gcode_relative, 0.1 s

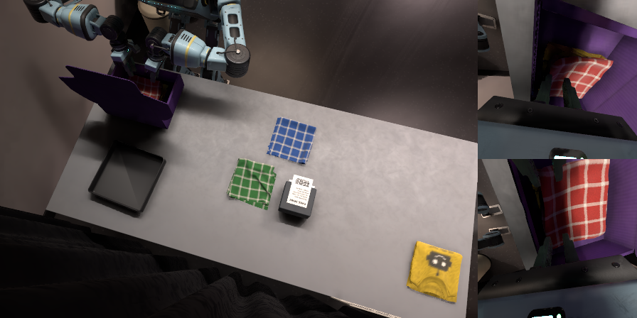R 445 -70 893, 29 16 -95, 96 3 29, 22. L 450 35 894, 27 -23 -93, 96 3 28, 22. Base. Camera 1071 642 2142, -28 -12 -95, -28 96 -4

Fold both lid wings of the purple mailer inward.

T1 G91 G1 X-1.1 Y-0.1 Z4.4
T2 G91 G1 X-1.6 Y-0.1 Z3.8
